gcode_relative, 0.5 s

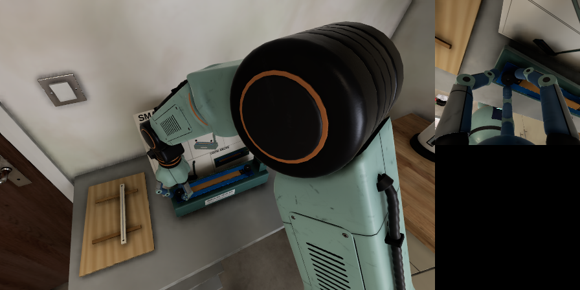R 409 203 89, 0 0 -100, 8 -100 0, 32, tips 0 -24 147, 21 12 147, -21 12 146. Base. Camera 50 186 635, 67 -21 -71, -30 -96 0

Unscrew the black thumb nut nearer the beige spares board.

G91 G1 X0.0 Y0.1 Z0.0 A0.1 B-0.4 C-47.7 S7.3
M100 (thumb) 0.0 9.4 -0.1
M100 (index) -4.9 -2.9 0.0
M100 (middle) 6.5 -3.3 0.1
